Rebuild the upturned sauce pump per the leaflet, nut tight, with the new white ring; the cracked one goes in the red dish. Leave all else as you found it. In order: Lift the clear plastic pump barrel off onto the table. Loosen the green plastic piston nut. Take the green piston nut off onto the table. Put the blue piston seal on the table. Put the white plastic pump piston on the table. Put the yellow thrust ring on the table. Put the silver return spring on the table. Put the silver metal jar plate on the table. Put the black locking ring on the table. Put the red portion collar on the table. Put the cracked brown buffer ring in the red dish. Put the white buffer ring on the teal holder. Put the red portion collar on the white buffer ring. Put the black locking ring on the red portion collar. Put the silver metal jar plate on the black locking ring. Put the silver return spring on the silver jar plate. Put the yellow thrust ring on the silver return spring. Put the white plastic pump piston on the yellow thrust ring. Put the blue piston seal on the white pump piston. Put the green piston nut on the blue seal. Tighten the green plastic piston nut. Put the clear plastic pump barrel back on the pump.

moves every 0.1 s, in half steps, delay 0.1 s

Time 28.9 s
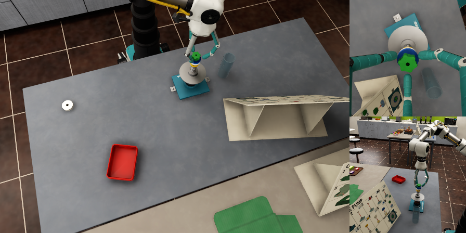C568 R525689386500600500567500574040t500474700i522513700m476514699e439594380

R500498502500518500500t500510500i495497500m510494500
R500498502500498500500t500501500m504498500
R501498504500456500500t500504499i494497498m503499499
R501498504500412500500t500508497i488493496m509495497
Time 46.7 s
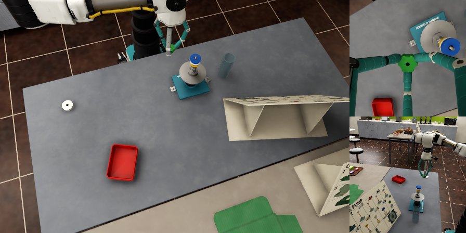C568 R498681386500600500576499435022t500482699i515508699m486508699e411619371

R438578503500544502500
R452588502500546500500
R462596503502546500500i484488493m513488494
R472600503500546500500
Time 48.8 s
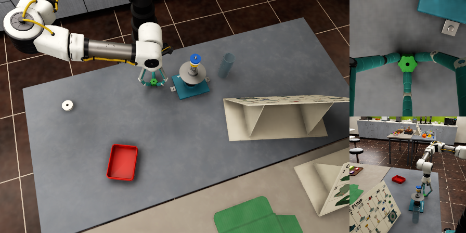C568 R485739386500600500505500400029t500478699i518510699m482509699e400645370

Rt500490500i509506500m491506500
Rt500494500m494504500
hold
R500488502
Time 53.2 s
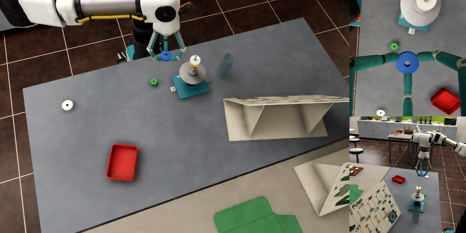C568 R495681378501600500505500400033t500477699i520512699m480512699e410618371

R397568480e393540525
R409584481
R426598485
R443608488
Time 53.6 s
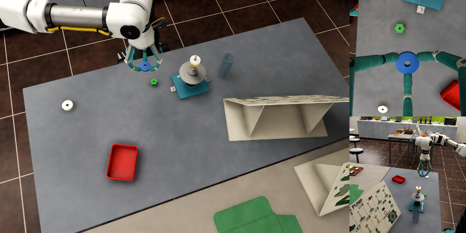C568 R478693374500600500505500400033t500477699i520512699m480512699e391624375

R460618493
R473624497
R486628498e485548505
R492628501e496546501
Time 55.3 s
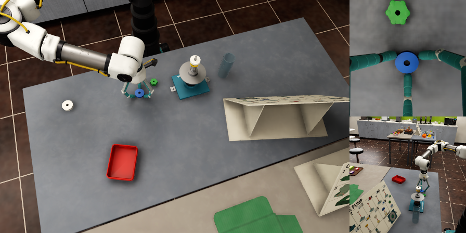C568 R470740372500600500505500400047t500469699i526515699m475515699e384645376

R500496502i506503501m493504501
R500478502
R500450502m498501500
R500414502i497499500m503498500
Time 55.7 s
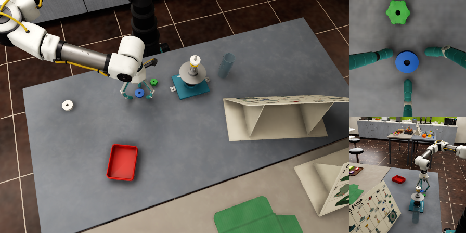C568 R470740372500600500505500400065t500465700i535520700m465521700e384644376

R501386504i498499500m502499500
R503372506i495498500m504497500
R507366505t500504499i496498499m504498499e493448505
R515366505t500508498i491495498m509494498
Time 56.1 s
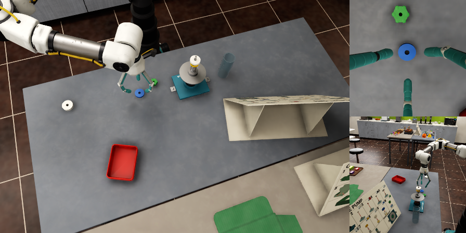C568 R470723372500600500505500400062t500465700i533519700m467519700e382638377

R524366508t500501500i499499500m501499500
R541372513t500496501
R556378517m497502501
R575392521e570448480
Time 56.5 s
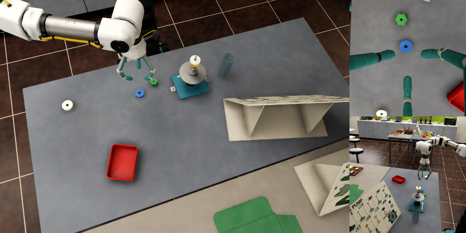C568 R473700373500600500505500400054t500467699i529517699m471517699e385629376

R590406525e586448479
R605424530e604450480
R617442532e610462481
R624462533e621470485
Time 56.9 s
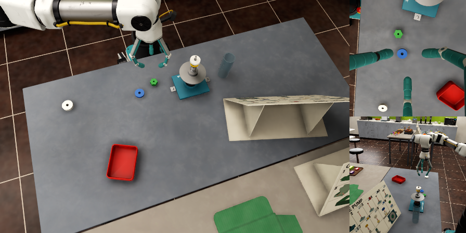C568 R487684377500600500505500400056t500465700i530517700m470517699e400620373

R628476534e622476491
R628488536
R626498535
R605514530
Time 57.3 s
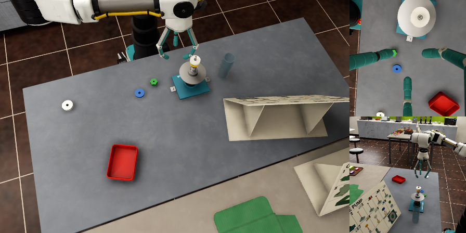C568 R509679382499600500505501400056t500465700i530517700m470517699e422615371

R579534523
R547560514
R522578508
R507574505
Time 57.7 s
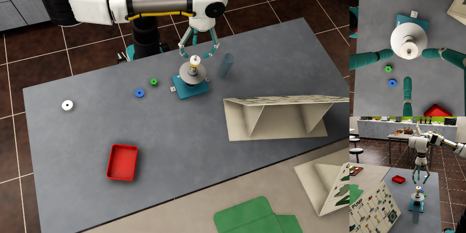C568 R524684386499600500505500400056t500465700i530517700m470517699e437617371

R500556502t500503500i498499500m502499500
R500532502t500508500i493496500m507496500
Rt500512500i490494500m510494500
R501504504t500512500i489494500m510494500
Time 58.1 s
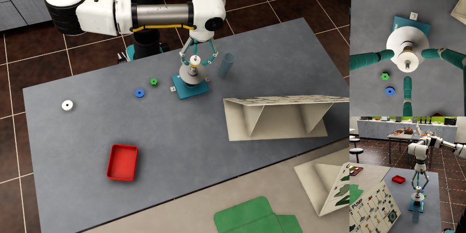C568 R525695386500600500505500400050t500469700i527516700m472516699e438622370

Rt500503499i497498499m503499499
R501500504t500506498i492495497m508496498
Rt500511496i485491495m514492495
Rt500514496i482490494m517490494
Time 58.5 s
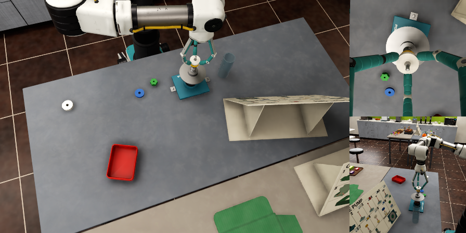C568 R525695386500600500505500400034t500477699i520512699m479512699e438623370

Ri483490494
R501486504t500508498i489493497m510493497
R500462502e497476505
R500432502
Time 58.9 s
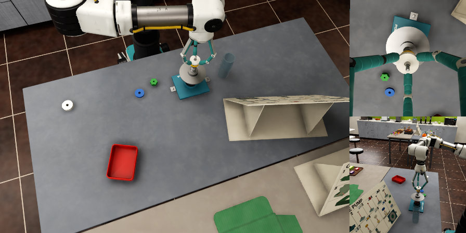C568 R525695386500600500505500400032t500478699i519512699m481512699e438623370

R496408501
R483406495
R458426481
R431454467
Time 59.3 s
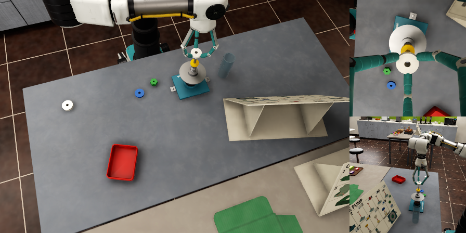C568 R524682386500600500505500400032t500478699i519512699m480512699e437615371

R405478454
R389494446
R380504442e379516503
R380510442
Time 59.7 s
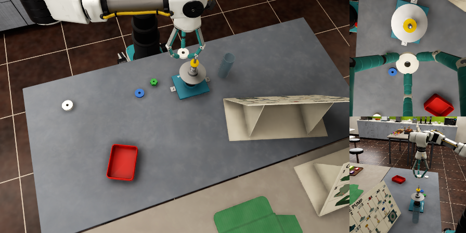C568 R510677378500600500505500400032t500478699i519512699m480512699e422615371

R382518444
R385528445i490492496m510492497
R389540446
R393554448
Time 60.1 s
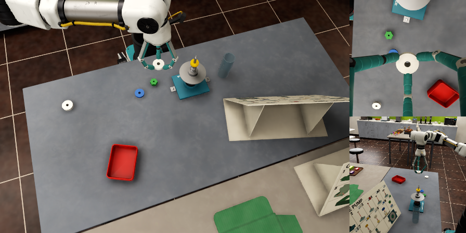C568 R489680368501600500505500400032t500478699i519512699m480511699e401619372

R400568453e410538528
R412586459
R427598464
R443612474
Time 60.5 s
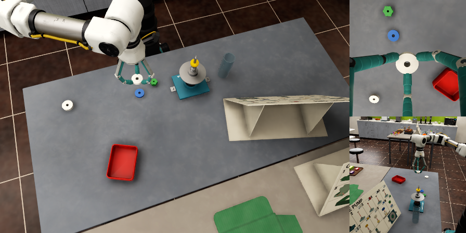C568 R472691359500600500505500400032t500477699i519511699m480511699e385626377

R458622481
R474628490
R487630496
R496626501e502542498
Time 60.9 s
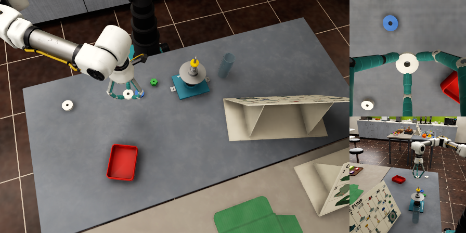C568 R463712355500600501505501400032t500477699i519511699m480511699e378635379

R500618502e504538497
R500598502e506532497
R500570502
R501542504t500505499i495496498m505496498
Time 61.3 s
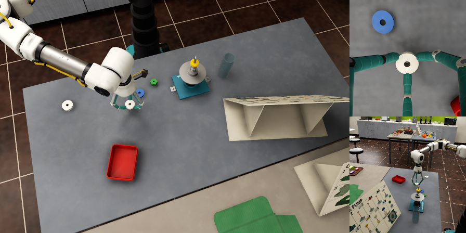C568 R462733354500600501505501400032t500477699i519511699m480511699e379642379

R501520504t500501500i499500500m501500500
Rt500499500i501500500m499500500
R500500502t500498500i501501500m499501500
Rt500498500i502501500m498501500
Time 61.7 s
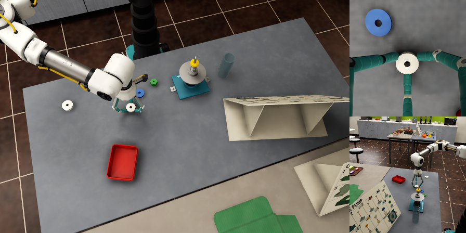C568 R462739354500600500505500400035t500476699i521512699m479512699e380644378

Rt500498500i502501500m498501500
Rt500492500i507504500m493504500
Rt500492500i508504500m492504500
Rt500494500m494504500
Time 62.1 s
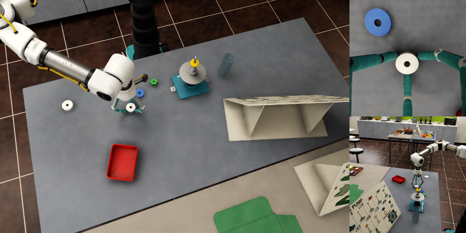C568 R462739354500600500505500400043t500472699i524514699m476514699e380644378

hold
R500488502t500499500i501501500
R501464504
R503434504
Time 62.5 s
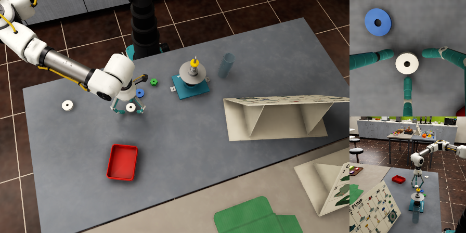C568 R462739354500600500505500400056t500466699i530517699m470517699e380644378

R503400504
R503378504t500503500i497498500m503498500
R507366505t500504499i495497499m505497499
R514364510t500501500i499500500m500499500e500450502
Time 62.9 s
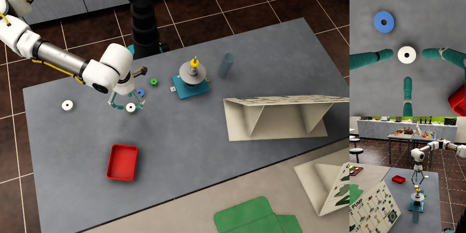C568 R463724354500600500505500400055t500466699i530517699m471517699e378639379

R527368516t500502500i498499500m502499500
R543372523t500507499i492495498m508495498
R558382532t500501500i499499500m501499500
R574394540t500497501i503502501m497502501
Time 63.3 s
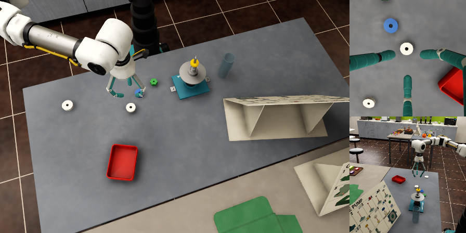C568 R466702356500600500505500400044t500471699i525514698m475514698e380631379

R590408549t500496501i505503502
R601424553e589458474
R610440558e595456477
R614456561
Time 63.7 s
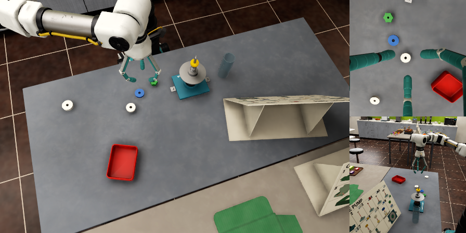C568 R480686363500600500505500400050t500469699i527516700m473516699e393623374

R619468564
R621478564
R621486564
R619494564e613484498
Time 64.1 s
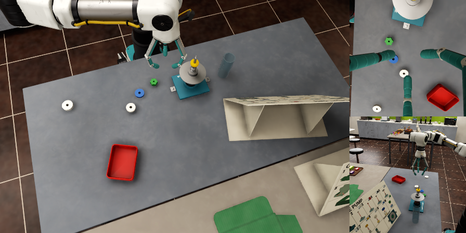C568 R500679373499600500505500400050t500469699i527516700m473516699e413617371

R614500561
R599512554
R572538540
R543568525
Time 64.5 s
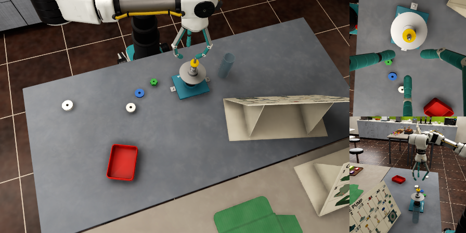C568 R520679383499600500505500400050t500469699i527516700m473516699e433615371

R519590513
R505594505
R501576504
R500550502t500504500i496498500m504498500
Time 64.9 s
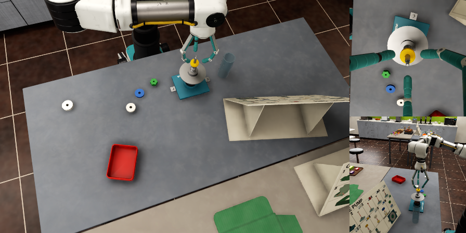C568 R525693386499600500505500400050t500469699i527516700m473516699e438621370

R501524504t500510500i491495500m509495500
R500510502t500512500i489494500m510494500
Rt500512500i489494500m510494500
Rt500503499i495497499m504497499
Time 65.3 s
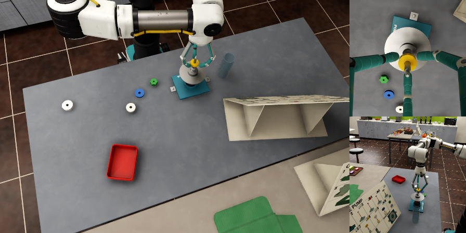C568 R525700386500600500505500400031t500479699i519511700m481511699e438625369

Rt500507497i490494496m509494496
Rt500512495i484490493m516491493
Rt500513496i483490493m516491494
R501496504t500510497i487492495m512493496
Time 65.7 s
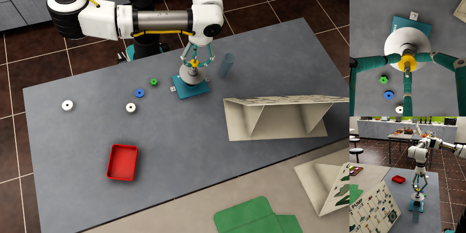C568 R525700386500600500505500400026t500481699i516510699m483510699e438625369

R501476504t500508498i490493496m509493497
R501450504e497474505
R500418502e497456509
R498394500
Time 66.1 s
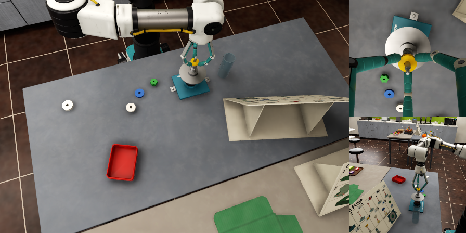C568 R525697386500600500505500400026t500481699i517510699m484510699e438623370

R480400491
R460424481
R430456462
R405482448
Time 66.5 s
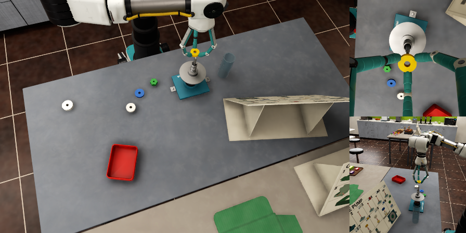C568 R522681384500600500505500400026t500481699i516510699m483510699e435615371

R392508440
R390532440e384526500
R401560446
R417586456
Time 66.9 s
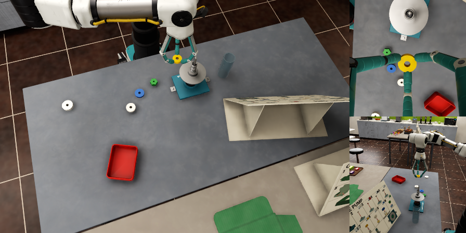C568 R505681374501600500505500400026t500481699i516510699m483510699e417618370

R439606466
R455620475
R471628487
R481632493
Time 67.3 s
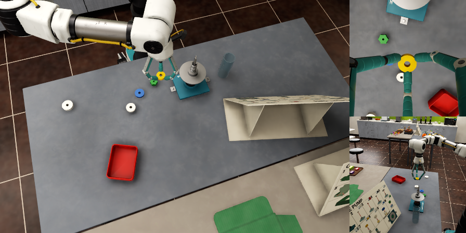C568 R492701367500600501505501400026t500481699i516510699m483510699e403629370

R489634498e489556498
R496634501
R500626502
R501616504
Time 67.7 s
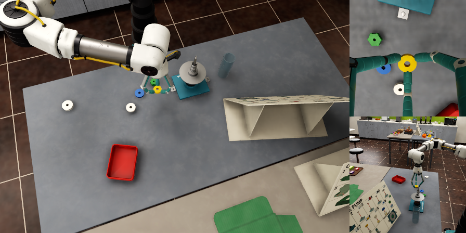C568 R490721366500600501505501400026t500481699i516510699m483510699e403637370

R500588502
R500560502t500507498i492493497m508494497
R500532502t500503499i497497499m503498499
R501514504t500499500i500501500m499500500
